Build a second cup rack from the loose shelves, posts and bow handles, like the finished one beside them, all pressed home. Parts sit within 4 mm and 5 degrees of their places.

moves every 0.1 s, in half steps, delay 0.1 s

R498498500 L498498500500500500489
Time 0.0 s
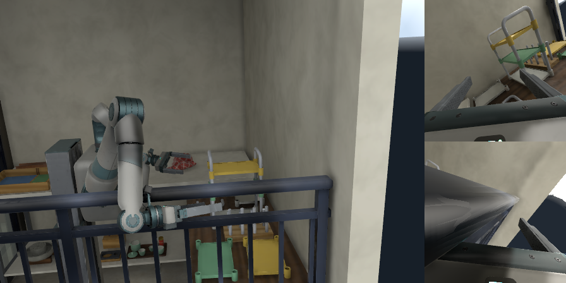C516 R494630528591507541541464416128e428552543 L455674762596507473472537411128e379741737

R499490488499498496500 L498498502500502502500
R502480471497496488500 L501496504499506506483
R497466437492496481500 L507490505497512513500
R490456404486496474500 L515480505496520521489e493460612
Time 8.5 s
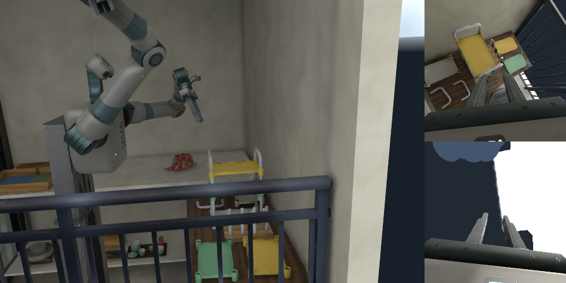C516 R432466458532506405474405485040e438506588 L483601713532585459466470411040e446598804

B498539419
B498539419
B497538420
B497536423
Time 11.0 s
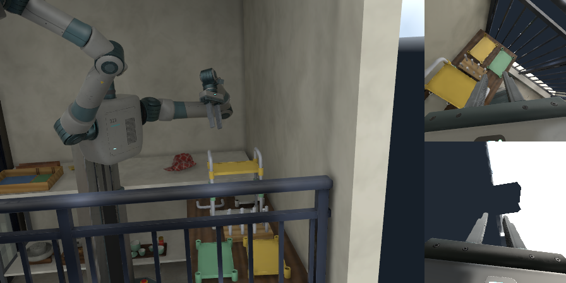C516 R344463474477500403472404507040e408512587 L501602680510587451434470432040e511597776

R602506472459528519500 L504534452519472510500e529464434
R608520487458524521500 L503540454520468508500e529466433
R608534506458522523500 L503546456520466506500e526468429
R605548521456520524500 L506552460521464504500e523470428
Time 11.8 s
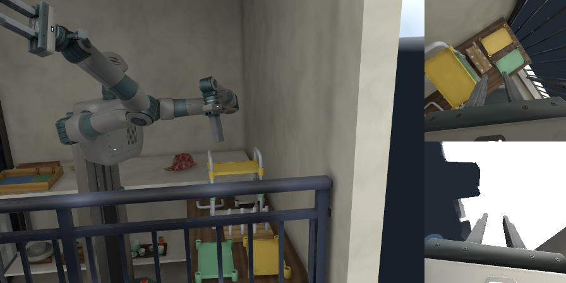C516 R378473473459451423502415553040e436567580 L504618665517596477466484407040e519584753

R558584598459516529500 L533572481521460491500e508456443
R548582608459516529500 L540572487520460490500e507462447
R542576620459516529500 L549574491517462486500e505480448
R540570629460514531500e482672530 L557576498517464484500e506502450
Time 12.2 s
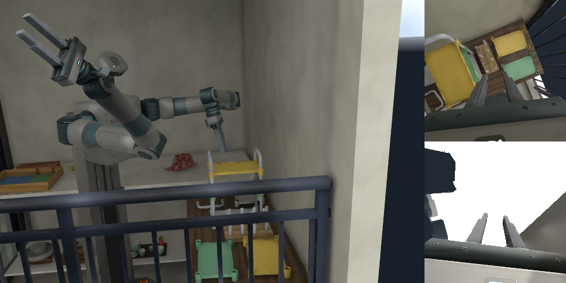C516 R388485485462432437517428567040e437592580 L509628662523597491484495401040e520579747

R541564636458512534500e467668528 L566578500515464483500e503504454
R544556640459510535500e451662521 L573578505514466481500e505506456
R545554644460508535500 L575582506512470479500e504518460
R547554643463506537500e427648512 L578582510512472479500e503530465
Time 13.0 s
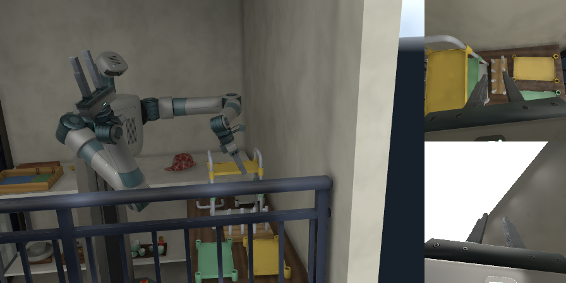C516 R406506530493403475543475587040e413650583 L533655663541590518521510403040e521585734

R548570619470496543500 L570596510503486483500
R544576611470496543500 L565598507501488485500
R538580600473494545500 L557604500497490486500
R532584591475494544500 L548606494494494489500
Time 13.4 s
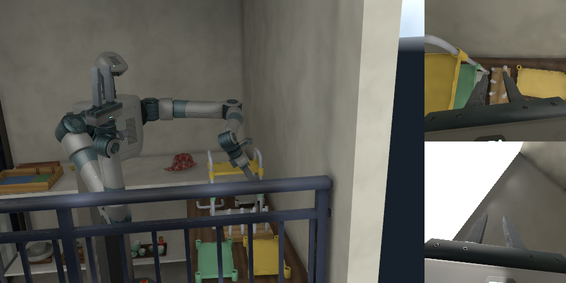C516 R415518548516402490544498590040e388665578 L544671664546586523529510405040e521594731

R525584579475494546500 L538612486490496492500e492562481
R516582566477496546500 L526610478487498495500
R507566550482496539500 L515594474487498497500
R501548535486498532500 L505572476487500499500
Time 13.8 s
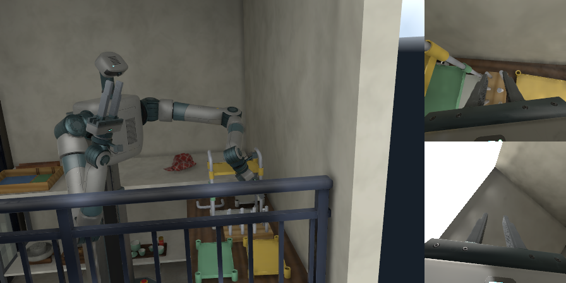C516 R419531559539408503539519590040e357670571 L551688662549585521532505406040e519604728

R498526519 L501542484
hold
hold
R501498504
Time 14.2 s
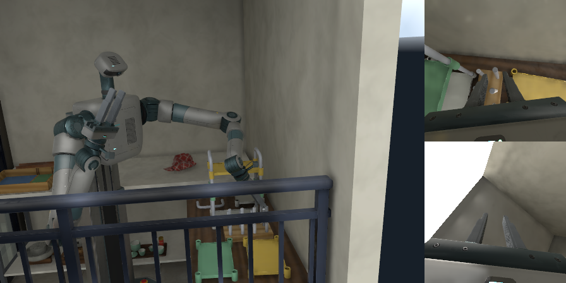C516 R419536562549413507536527589040e346669567 L551695660549585517533501405040e519607728

hold
hold
R497498503
hold
R499498504 L500498502
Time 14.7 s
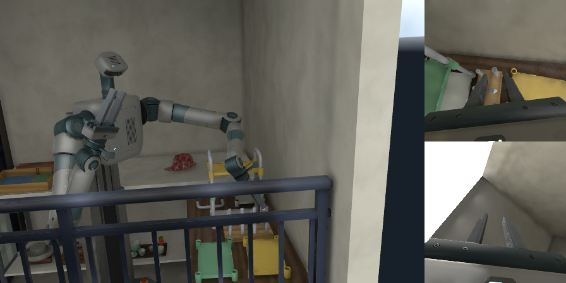C516 R419536562549413507536527589040e347669567 L551695659549585517532500405040e519607728

R499496504
hold
hold
L498496502
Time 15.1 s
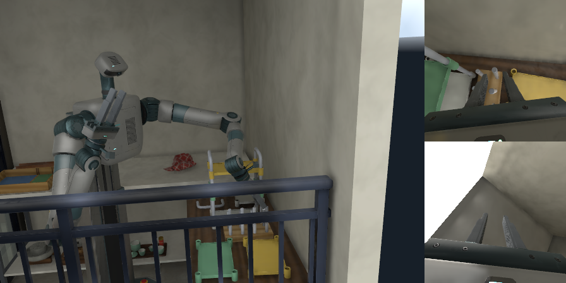C516 R420536563549413507536527589040e346669567 L551695659549585517532500405040e519607728

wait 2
L503508503
L509518506
L521540512
L532558514
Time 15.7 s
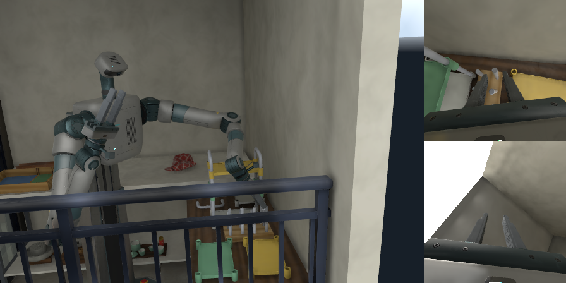C516 R420536563549413507536527589040e346668567 L552697660549585517532500405040e518608728

L536570517
L538568516
L532556514498500500500
L523540511
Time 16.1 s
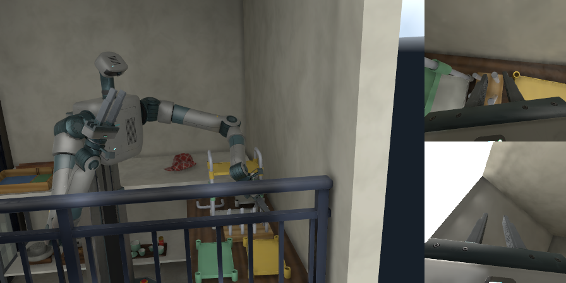C516 R420536563549413507536527589040e346668567 L557706662549586517532501405040e517613727

L512522508e498508492
Re513504505 L505510503
hold
hold
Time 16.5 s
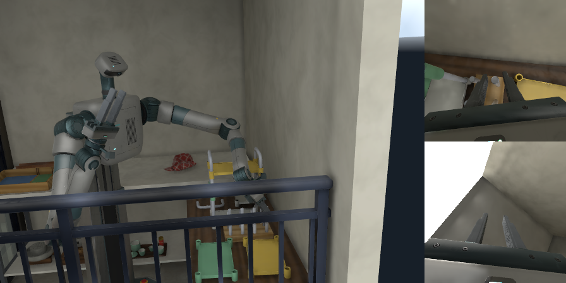C516 R420536563549413507536527589040e346668567 L560711663549586517533500405040e517615727

hold
L498498502500500500460
hold
hold
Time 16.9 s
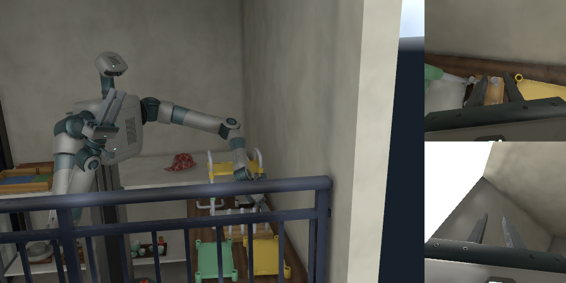C516 R420536563549413507536527589040e347669567 L560711663549586517533500405016e517614727

hold
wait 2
L498480502
L498460502
L498430500
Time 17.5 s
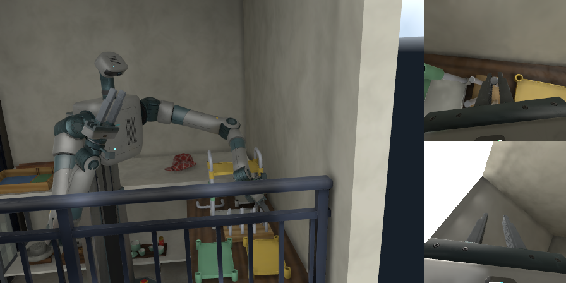C516 R420536563549413507536527589040e347669567 L560710663549586517532500405015e517613728

L498406502
L501380504
L504362509e515426530
L510352518e513420534
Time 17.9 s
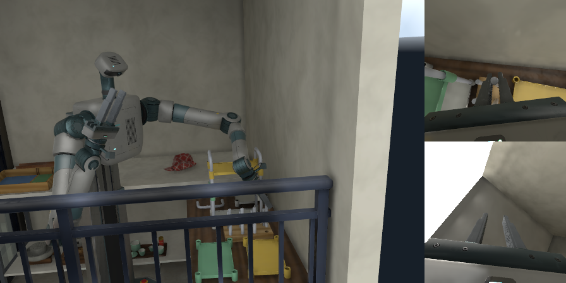C516 R420536563549413507536527589040e347669567 L561694663549586516532500405015e519605732

L515350530500502500500e511418541
L519352543e506420556
L522356555502502500500
L525364570502502500500
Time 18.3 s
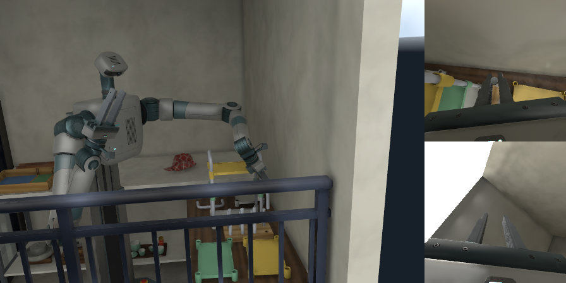C516 R420536563549413507536527589040e347669567 L563673667549586516531499405015e520595738

L528374584502504500500
L528390602
L525404615
L518426631500502500500e467464622
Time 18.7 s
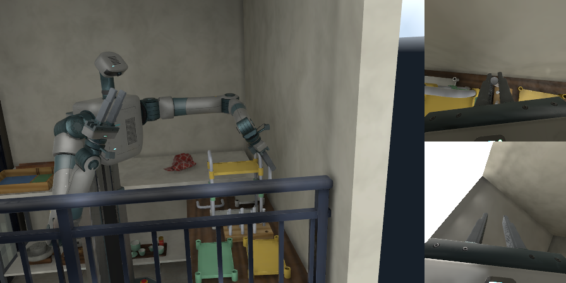C516 R420536563549413507536527589040e347669567 L568654680549586515530500405015e519585751

L512444641500502500500
L501466649500504500500
L496482652
L490498654
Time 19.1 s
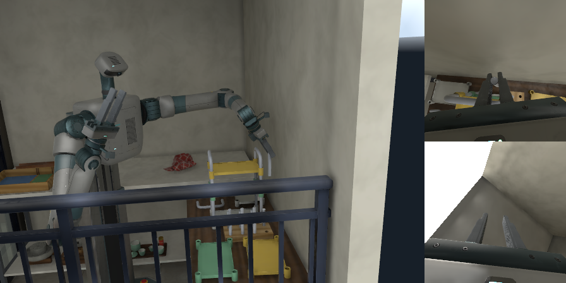C516 R420536563549413507536527589040e347669567 L570646705550586514528500404015e511581777

L486512652500502500500
L481524651
L478532648500504500500
L478542646
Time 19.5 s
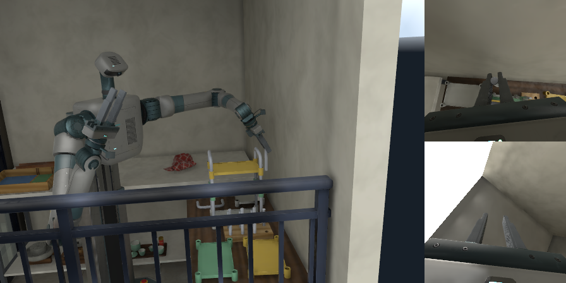C516 R420536563549413507536527589040e347669567 L568649729550586513527500404015e499584797

L476550644502504500500
L477558640
L474564636500504500500
L477572632
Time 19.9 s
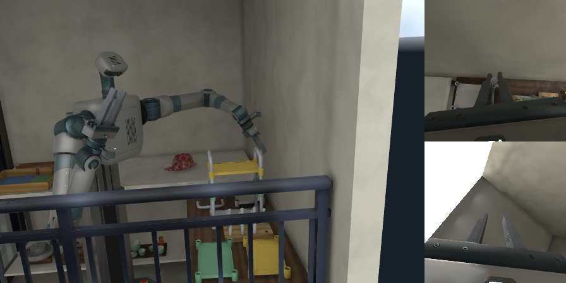C516 R420536563549413507536527589040e347669567 L565658751550586513525500403015e485586812

L477578630500504500500
L478584625
L481588623e437502540
L483588622500504500500e444504533
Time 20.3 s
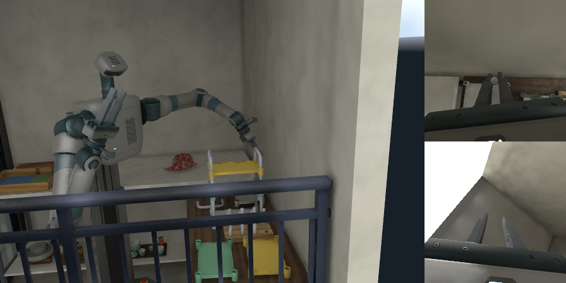C516 R420536563549413507536527589040e347669567 L563671771550586512523500403015e473586821

L488586623e451504529
L491576629e456502524
L494566636500502500500
L498552644
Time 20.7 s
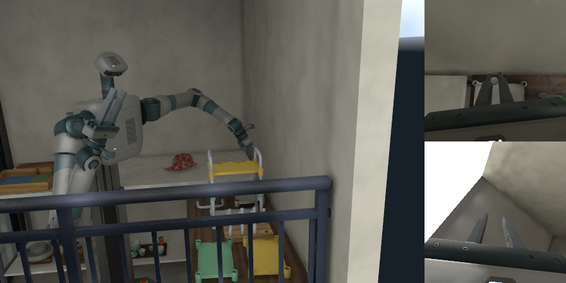C516 R420536563549413507536527589040e347669567 L562683788550586511522500402015e467587825

L500544645502502500500
L503550630
L503560608502502500500
L503562571
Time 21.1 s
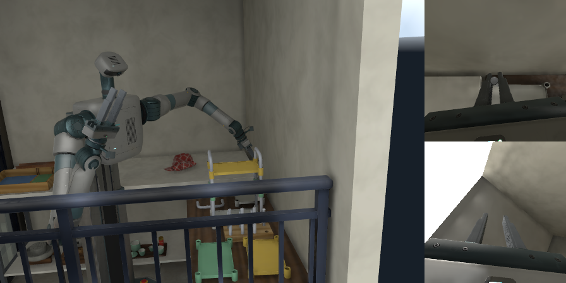C516 R420536563549413507536527589040e348669568 L563693811550586510520500402015e463586827

L500556537
L499538515
hold
hold
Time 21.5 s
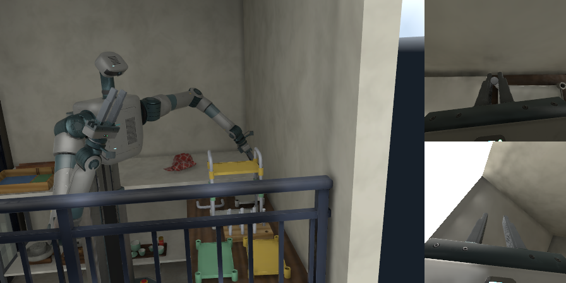C516 R420536563549413507536527589040e348669568 L563700816550586511520500402015e467587825

hold
hold
L498498498
hold
L497506497
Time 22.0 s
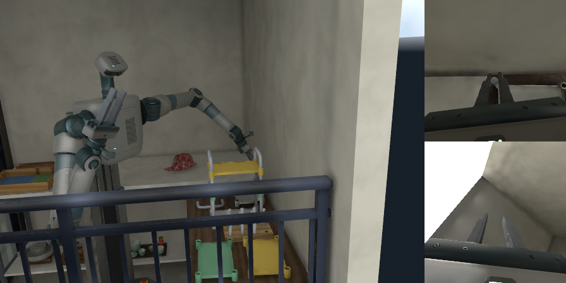C516 R420536563549413507536527589040e347669568 L563701816550586511520500402015e467587825

L497512497500500498500
L497520497
L498524498
L498526498
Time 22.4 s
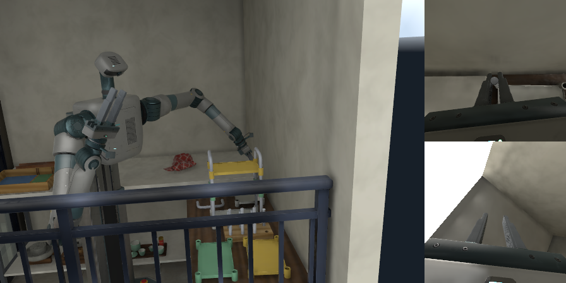C516 R420536563549413507536527589040e347669568 L563703816551586510520500402015e469587824

L498528498
L498530498
L498528500
L496526501
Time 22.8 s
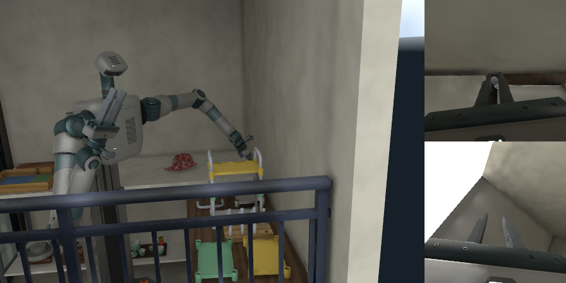C516 R420536563549413507536527589040e348669568 L563707816551585511520500402015e471588822

L496532501
L498534500
hold
hold
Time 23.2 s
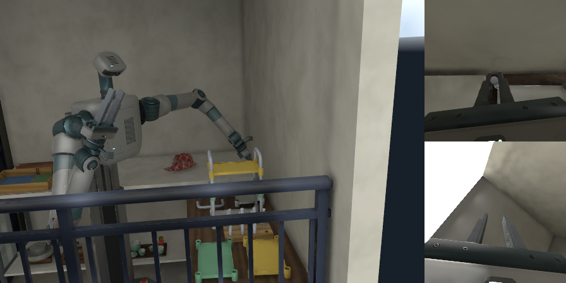C516 R419536562549413507536527589040e348669568 L563708815552585511520500402016e473589821

hold
hold
hold
L498508500
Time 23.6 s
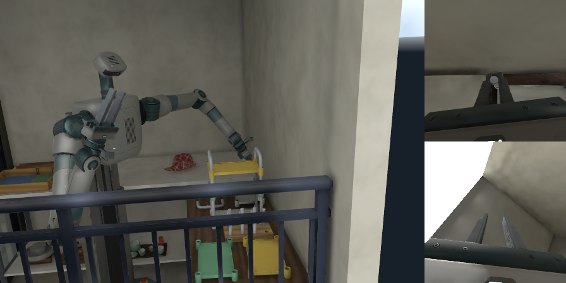C516 R419536562549413507536527589040e348669568 L563709816552585511520500402015e473589821

L498500500498502502531
hold
L500492500
hold
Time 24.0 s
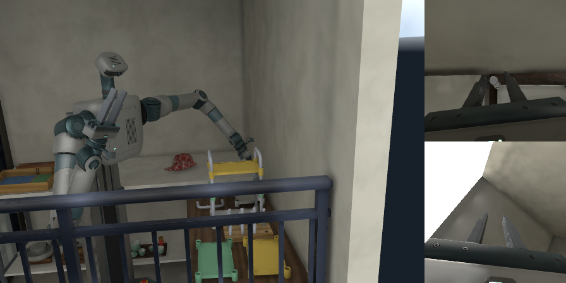C516 R420536563549413507536527589040e347669567 L564710816551586510519500402046e473589821

hold
L496494499
hold
hold
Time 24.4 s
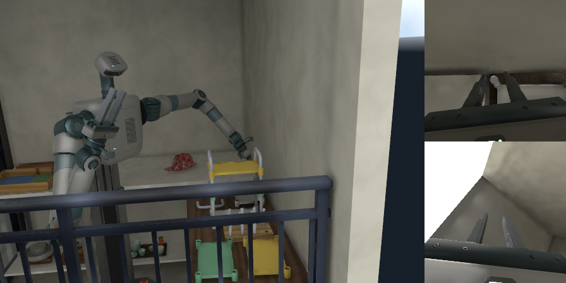C516 R420536563549413507536527589040e347669568 L563709816551586510519500402046e472589821

hold
hold
hold
hold
hold
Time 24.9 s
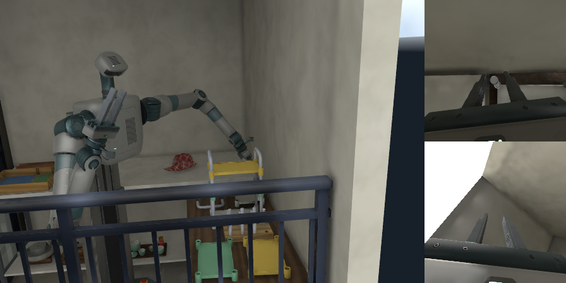C516 R420536563549413507536527589040e347669568 L563709816551586510519500402046e472589822

L498498498
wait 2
L489482496
L478464494
L461434490
L449408480
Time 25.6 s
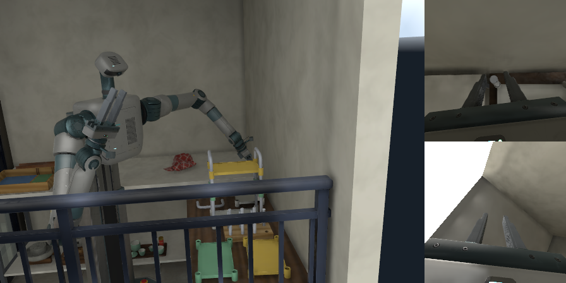C516 R420536563549413507536527589040e348669568 L562707815551586510519500402046e468587824

L444392459
L447386436500500500500
L454388412
L462394398
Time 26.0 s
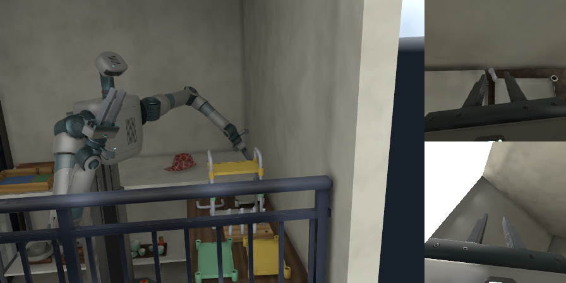C516 R419536563549413507536527589040e348669568 L554691809551586510520500402046e455583831

L468398388500500502500
L471402383
L473406381
L472410377
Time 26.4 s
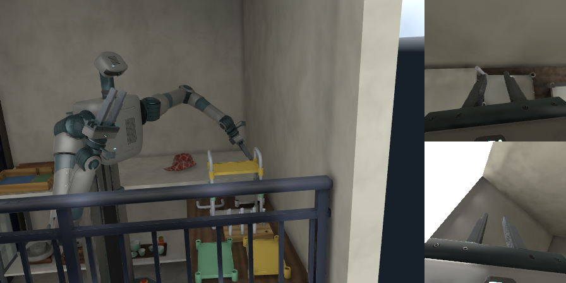C516 R420536563549413507536527589040e348669568 L549675792550586510520500402046e454582831

L473414375
L475418372498500502497
L476422368
L478426368
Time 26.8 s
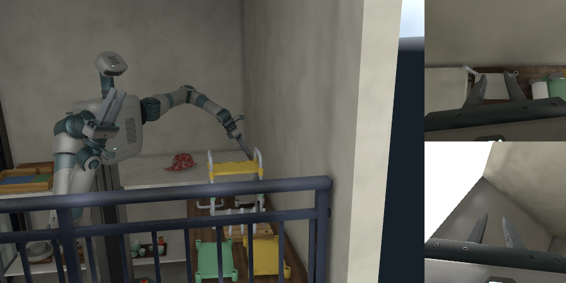C516 R420536563549413507536527589040e348669568 L545662772550586510520500402043e460582828

L477432364
L477436362
L476442360
L474446358
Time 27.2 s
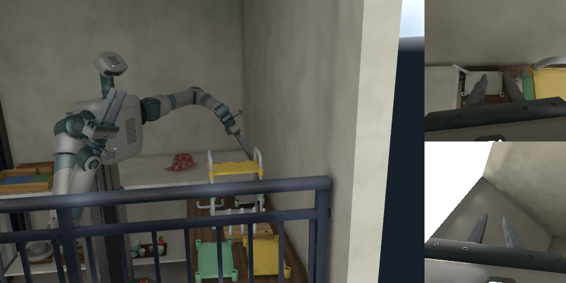C516 R420536563549413507536527589040e347669568 L541652751549587510520500402043e475584820

L471450357500500502500
L469454355500500502497
Re504500501 L465458354500500502497e619500376
R496498501 L463464355e614498365
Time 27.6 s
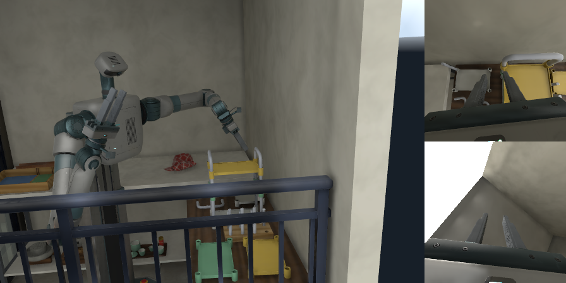C516 R420536563549413507536527589040e347669568 L537644729549587510520500402040e493586804

L461474355e608492356
L460486353
L463506355
L467526356498500502500
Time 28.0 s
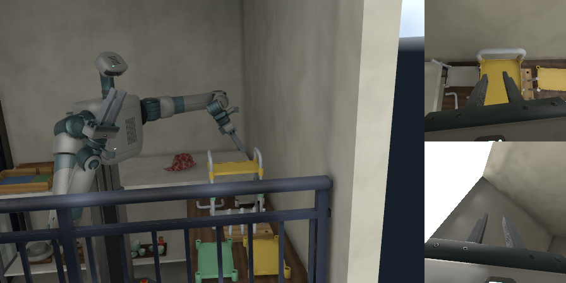C516 R420536563549413507536527589040e347669567 L532641706548587510520500402040e509585780

L475552364
L485572370e546540363
Re507502503 L491590383e534548374
L500604394e523556387
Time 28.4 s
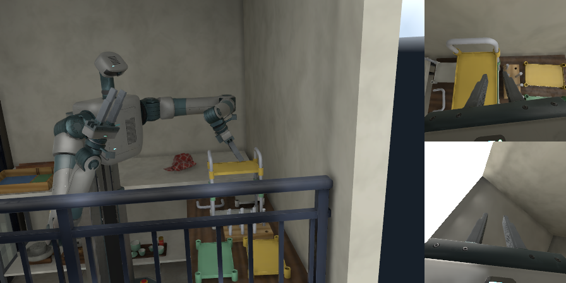C516 R420536563549413507536527589040e347669568 L528649685547588510520500402040e518591758

L504614405e514566401
L510620412e508566412
L516626421498502500500
L522630430
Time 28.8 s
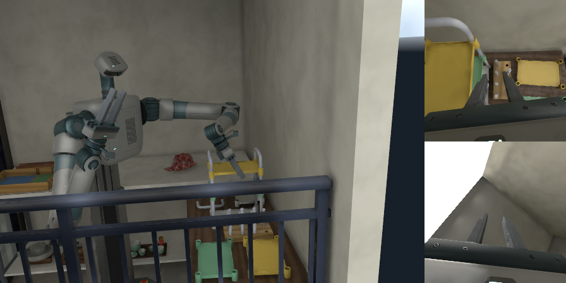C516 R420536563549413507536527589040e347669567 L529664671547588510521501402040e519598746

L529632443
L534628456498500500500
L533608474
L528580488e490536484
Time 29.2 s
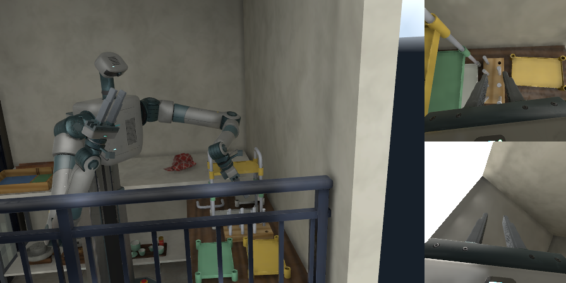C516 R420536563549413507536527589040e346668566 L533687660546588510520501402040e518612734

L520546496
hold
hold
hold
